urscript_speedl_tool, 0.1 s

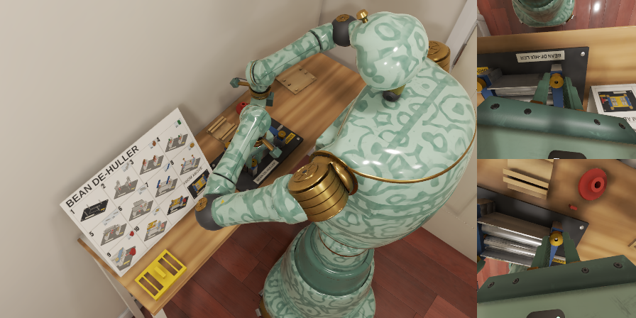R 72 1200 966, 1 100 0, 16 0 99, 23. L 51 1201 786, 1 100 -1, -84 0 -54, 25. Base. Camera 1286, 0 83 55, 100 0 0

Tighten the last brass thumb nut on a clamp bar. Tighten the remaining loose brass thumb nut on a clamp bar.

speedl(in_tool([-0.001, 0.003, 0.001, 0.00, 0.00, 0.07]), a=5) # right
rq_move(210) # right
speedl(in_tool([0.000, 0.000, 0.000, 0.00, 0.00, 0.00]), a=5) # left
rq_move(212) # left
set_base([0.000, 0.000, 0.00])
